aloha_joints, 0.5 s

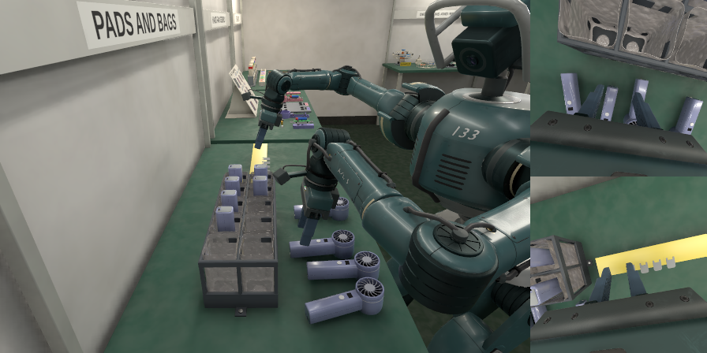R joints 129 77 -119 108 88 -81 40, 460 -410 978, 33 -6 -94, -18 -98 0, 28. L joints 88 22 -82 109 79 -95 75, 422 21 927, 20 -4 -98, -19 -98 0, 52. Torso joints 321. Base. Camera 592 571 1351, -14 -88 -45, -99 16 -2
[1.535, 0.379, -1.423, 1.904, 1.378, -1.657, 1.311, 0.48, 2.245, 1.349, -2.084, 1.891, 1.533, -1.408, 0.697, 0.25, 0.321, 0.000, 0.000, 0.000]

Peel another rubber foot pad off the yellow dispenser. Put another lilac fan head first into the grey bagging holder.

[1.483, 0.332, -1.427, 1.682, 1.639, -1.753, 1.170, 0.48, 2.177, 1.612, -2.092, 1.828, 1.432, -1.341, 0.407, 0.25, 0.321, 0.000, 0.000, 0.000]
